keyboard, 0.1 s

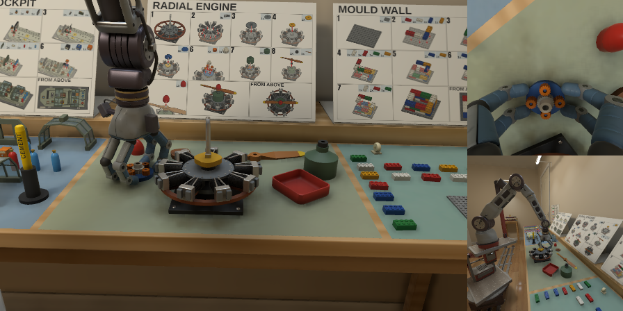R -181 356 703, 0 100 0, 52 0 85, 45, tips 18 -30 131, 18 31 131, -18 31 131, -18 -30 131. Base. Camera 355, 1 40 92, 100 -2 0

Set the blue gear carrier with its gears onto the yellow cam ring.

> z3 index 0 -2 0 ring 0 -2 0
